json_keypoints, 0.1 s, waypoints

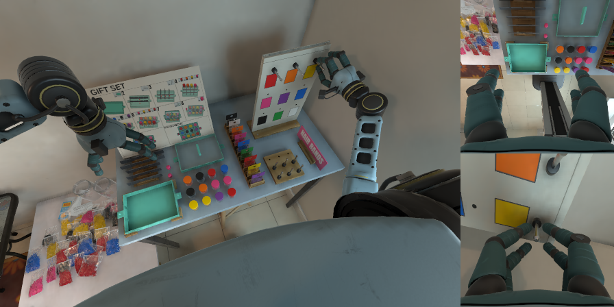R 556 -507 341, 100 1 0, 0 26 97, 15, tips 19 -16 130, 19 16 131, -19 18 131, -19 -17 131. L 414 155 312, 0 0 -100, 0 -100 0, 112, tips 19 66 131, 19 -66 131, -19 -66 131, -19 66 131. Base. Camera 117 -22 723, 47 -16 -87, -32 -95 0
{"right": {"points": [436.1, -507.5, 341.1, 556.0, -511.5, 323.7, 556.1, -502.3, 357.5], "thumb": [18.7, -15.7, 130.5], "index": [18.6, 15.6, 130.9], "middle": [-18.6, 17.6, 130.9], "ring": [-18.6, -17.5, 130.9]}, "left": {"points": [414.6, 155.4, 432.1, 414.4, 89.6, 312.1, 414.3, 221.3, 312.1], "thumb": [18.6, 66.1, 131.0], "index": [18.6, -66.2, 131.0], "middle": [-18.6, -66.2, 131.0], "ring": [-18.6, 66.2, 131.0]}, "base": [0.0, 0.0, 0.000]}

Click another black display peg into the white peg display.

{"right": {"points": [432.0, -508.0, 342.1, 551.8, -511.4, 323.6, 552.1, -502.2, 357.9], "thumb": [18.7, -15.4, 130.5], "middle": [-18.6, 18.1, 130.9], "ring": [-18.6, -17.8, 130.9]}, "left": {"points": [414.2, 155.3, 432.3, 414.1, 89.5, 312.3, 414.0, 221.2, 312.3]}, "base": [0.2, 0.0, 0.001]}
